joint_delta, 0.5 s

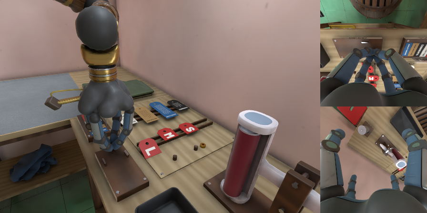R joints 67 90 -81 105 92 -98 -53, 645 -424 317, 0 0 -100, 0 100 0, 195, tips 0 -110 179, 109 0 179, 0 109 179, -109 0 179. L joints 29 72 -112 131 62 -87 66, 387 6 53, 0 0 -100, -76 65 0, 2, tips 0 11 180, 12 0 179, 0 -11 180, -11 0 179. Torso joints 360. Camera 304 -397 365, 44 77 -45, 87 -48 3

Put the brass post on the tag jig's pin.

L502497493499493502499498t500495497i494499497m501508496r503500498
